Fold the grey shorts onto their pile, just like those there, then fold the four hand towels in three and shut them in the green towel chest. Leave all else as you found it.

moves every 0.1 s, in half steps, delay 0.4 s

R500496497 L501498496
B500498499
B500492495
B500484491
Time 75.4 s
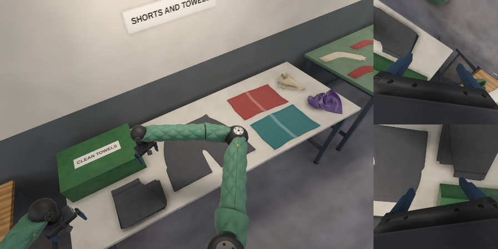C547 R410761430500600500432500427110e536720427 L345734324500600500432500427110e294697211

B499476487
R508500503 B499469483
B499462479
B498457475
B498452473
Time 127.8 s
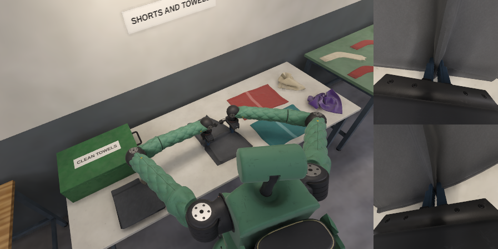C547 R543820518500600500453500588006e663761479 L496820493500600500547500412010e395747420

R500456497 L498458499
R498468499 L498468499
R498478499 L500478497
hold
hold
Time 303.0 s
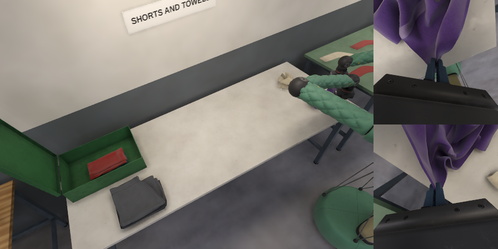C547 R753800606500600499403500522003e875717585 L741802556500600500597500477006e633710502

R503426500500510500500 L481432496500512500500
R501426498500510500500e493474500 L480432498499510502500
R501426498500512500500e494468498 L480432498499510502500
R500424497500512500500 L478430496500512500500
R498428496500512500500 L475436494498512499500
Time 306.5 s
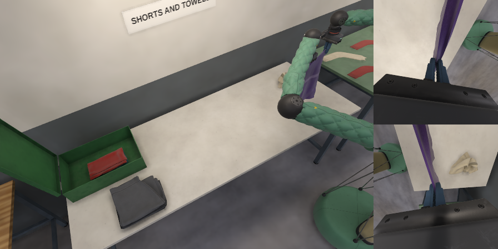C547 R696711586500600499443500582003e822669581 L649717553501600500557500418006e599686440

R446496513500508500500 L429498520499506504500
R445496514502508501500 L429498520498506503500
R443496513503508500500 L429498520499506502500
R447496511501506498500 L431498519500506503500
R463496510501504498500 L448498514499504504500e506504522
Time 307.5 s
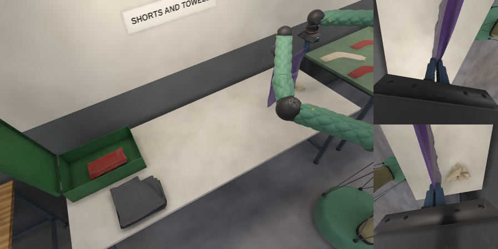C547 R665709590500600500453500588003e792668574 L615715563501600500547499412006e599688441

hold
hold
L497500498
hold
hold
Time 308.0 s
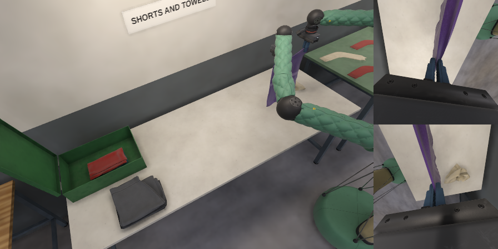C547 R665708590499600500453500588003e792668574 L615714563501600500546500411006e599688440

hold
hold
hold
hold
hold
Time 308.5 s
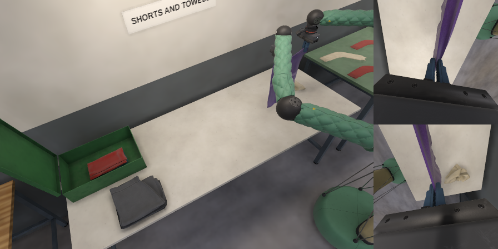C547 R665709590499600500453500588003e792668574 L615714563501600500546500411006e599688440

hold
hold
hold
hold
hold
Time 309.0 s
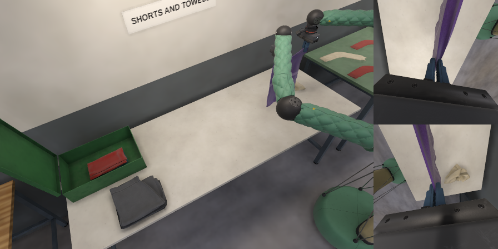C547 R665709590499600500453500588003e792668574 L615714563501600500546500411006e599688440

hold
hold
hold
hold
hold
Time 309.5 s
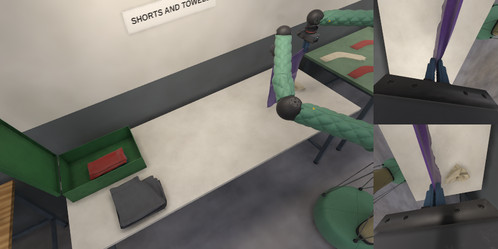C547 R665709590499600500453500588003e792668574 L615714563501600500546500411006e599688440

hold
hold
hold
hold
hold
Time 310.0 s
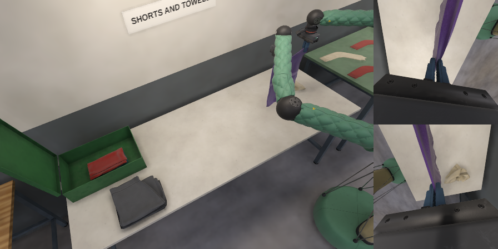C547 R665709590499600500453500588003e792668574 L615714563501600500546500411006e599688440

hold
hold
hold
hold
hold
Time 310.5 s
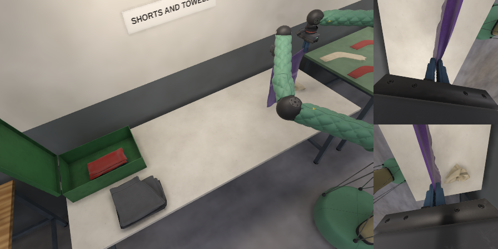C547 R665709590499600500453500588003e792668574 L615714563501600500546500411006e599688440

hold
hold
hold
hold
hold
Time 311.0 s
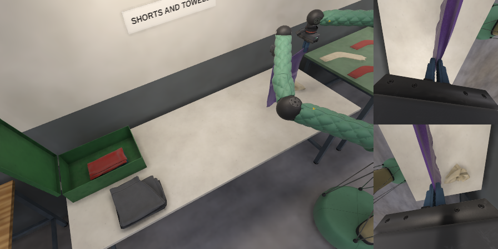C547 R665709590499600500453500588003e792668574 L615714563501600500546500411006e599688440

hold
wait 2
R503500510 L494502505
R498502520 L489504515
R487508535 L480510530
R480512548 L474514543
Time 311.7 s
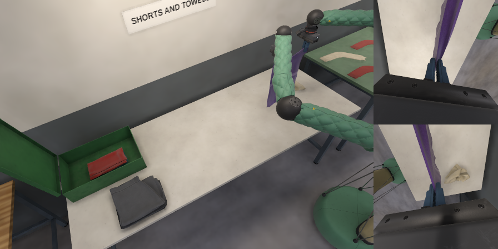C547 R665709590499600500453500588003e792668574 L615714563501600500546500411006e599688440

R477516552 L471516550
R476516554 L471516550
R476514554 L471516550
R477512552 L472512549
R478512551 L473512547
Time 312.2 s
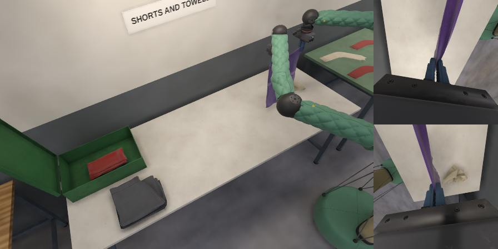C547 R661711597500600499453500588003e787671573 L610717571501600500546500411006e601689446

R478514551 L474514550e534506569
R477514552 L472516552e538508574
R476516550 L474512550
R483512537 L481512536
R494508523 L489508519
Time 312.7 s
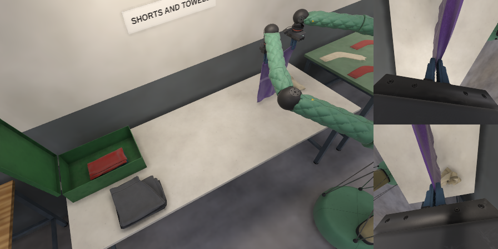C547 R652715613500600499453500588003e771677569 L602721586501600500547499411006e607690461

R504508505 L499508504
R510516493 L505514494
R515530483 L510530483
R516544477 L513544475
R521550471 L516548467
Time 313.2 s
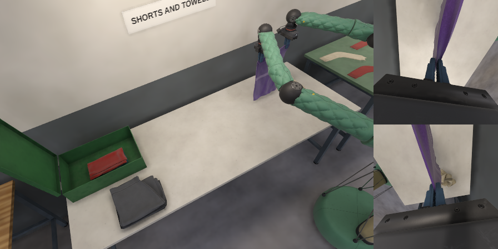C547 R647719621500600500453500588003e762682565 L597725595500600500546500411006e611690469

R524546463e514522518 L521544461
R526540457 L523538458
R529536457 L524538453
R528540458 L525540456
R525544462 L523544462
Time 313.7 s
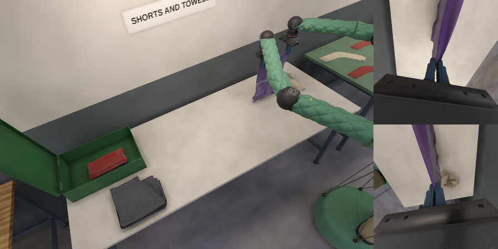C547 R650730614500600500453500588003e772683571 L601735588500600500547500411006e605695461

R524546463 L520546462
R523544462 L520544462
R523542462 L521544461
R527544460 L522544459e490524483
R527544460 L522542459e492520484
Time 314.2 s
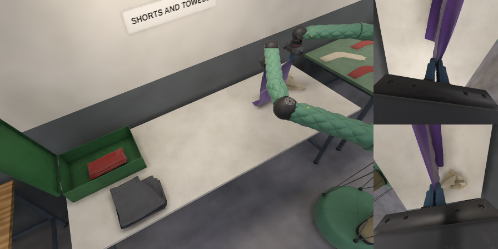C547 R656741603499600500453499588003e782685577 L607746577500600500547500411006e599701450

R525544462 L522542459
R524544460 L521542461
R524544463 L521544461
R524544463 L521544461
R524546460e498524506 L521544461
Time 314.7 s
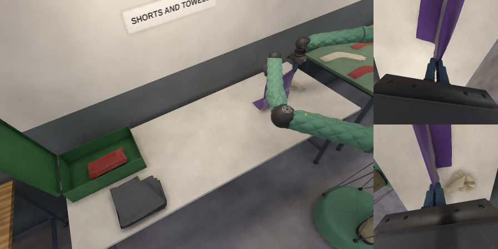C547 R662753593499600500453499588003e789689581 L612758567500600500547500411006e595705441

R524544460 L521542461
R525542462 L521542461
R527546460 L522546459
R525544462 L521544461
R523544462 L521544461
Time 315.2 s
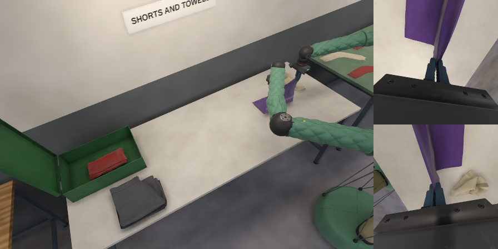C547 R667765583499600500453499588003e794692583 L617770557500600500547500411006e592710432

R524544460 L522544459e497518488
R525544462 L522544459e496516485
R525544462 L521542461
R524544460 L521542461
R524546460 L521544461
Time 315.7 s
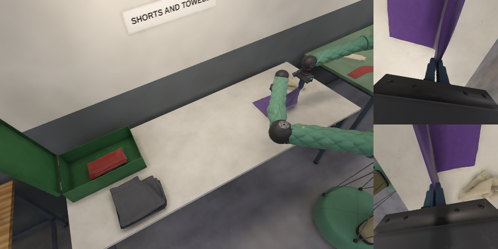C547 R672776573499600500453500588003e797695585 L622781548500600500547500411006e591715426

R525544459e493522503 L522544459
R526542457 L522542459
R527538456 L523536458
R529536454 L523532455
R528534451 L523528458
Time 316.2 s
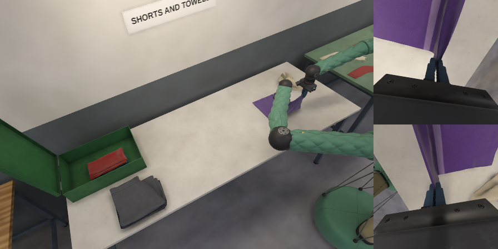C547 R678789562499600500453500588003e799700586 L628794536500600500547500412006e589720418

R528532451 L522528459
R530528452 L523524455e497508480
R532520449 L525518452
R532514446 L526510450
R532510446e491506499 L528508448
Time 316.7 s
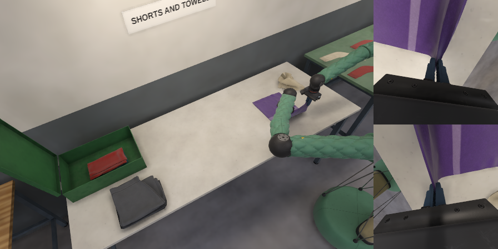C547 R685799550499600500453500588003e799704587 L634803525500600500547500412006e589723410

R525508459 L521506461
R516504475 L513502475
R511502488
L502500497
hold
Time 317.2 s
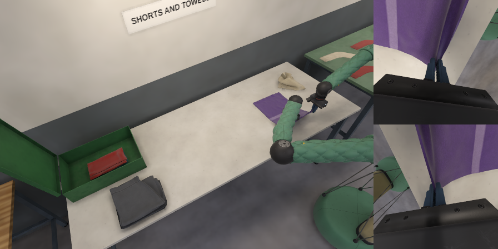C547 R691802537499600500453499588003e800704587 L640806514500600500547500412006e588724402

hold
R500496503 L498496503
R497494510498500499500 L495494511
R491492526497500498500 L489490522497500500500
R486490537 L484488533496500499500
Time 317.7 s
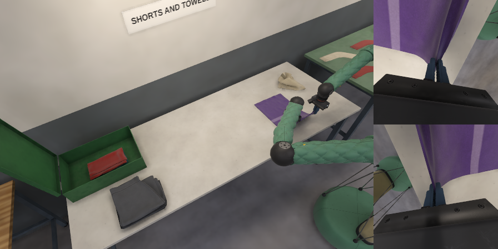C547 R692803536499600500453500588003e800704587 L641807512500600500547500412006e588725401

R481486543497500498500 L481486540496500499500e500492544
R481486543495500496500 L481484540496498499500
R482484541494500495500 L483484537492498497500
R485486538489500495500 L484486533487500493500
R483486537484500491500 L484486533483500493500
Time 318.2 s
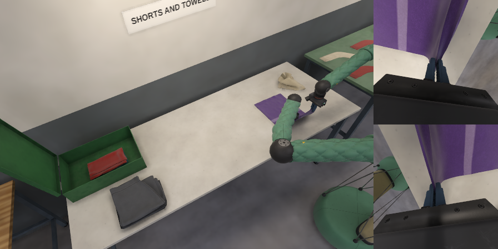C547 R688801543501600498453503588003e800705587 L637805519501600498547497412006e588724407

R484492535481500489500 L485492531481500491500
R485504534477500488500 L486504529478500489500
R488518531475500487500 L487514525475500487500
R488526531475500487500 L491518523474500488500
R489528529477500488500 L490520520477500491500
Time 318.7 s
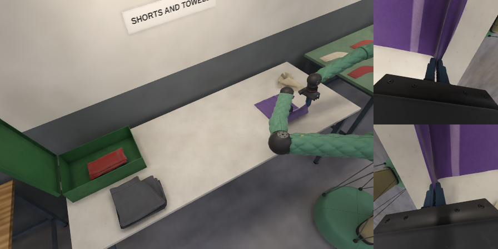C547 R683798553508599486453516587003e798709587 L633802528508599486546484413006e589722418

R491528526478500489500 L491520519480500490500e517514572
R491530523480500490500 L491520519480500490500
R490530525481500489500 L491520519480500490500
R488530526481500489500 L491524519480500490500
R488530526481500489500 L490522520481500491500
